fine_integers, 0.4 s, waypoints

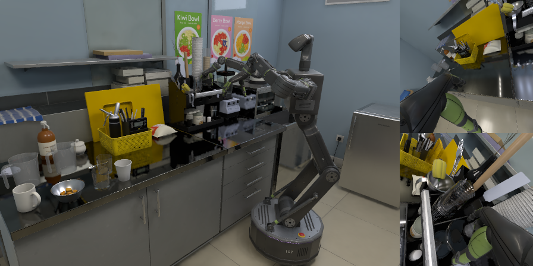R 690 -414 340, 10 -9 -99, 98 15 9, 60, tips 15 -6 124, 15 95 125, 6 44 66, -10 41 60, -22 41 54. L 427 227 391, 0 0 -100, -100 0 0, 96, tips 15 12 123, 21 -106 124, 4 -106 125, -13 -107 122, -28 -104 102. Base. Camera 371 1801 707, 15 -93 -33, -99 -17 2
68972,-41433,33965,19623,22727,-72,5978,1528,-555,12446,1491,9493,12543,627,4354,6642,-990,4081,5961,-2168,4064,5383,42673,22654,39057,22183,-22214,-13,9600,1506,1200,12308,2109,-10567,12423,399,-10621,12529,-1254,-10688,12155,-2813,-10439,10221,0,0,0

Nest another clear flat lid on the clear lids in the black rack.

68896,-41601,28536,19563,22666,-193,4483,1557,133,12565,1564,8785,12608,625,4355,6633,-1001,4101,5948,-2133,4061,5370,42672,22643,39064,22188,-22218,-12,9600,1506,1196,12310,2109,-10566,12423,399,-10620,12529,-1254,-10688,12155,-2814,-10438,10221,2,6,-4
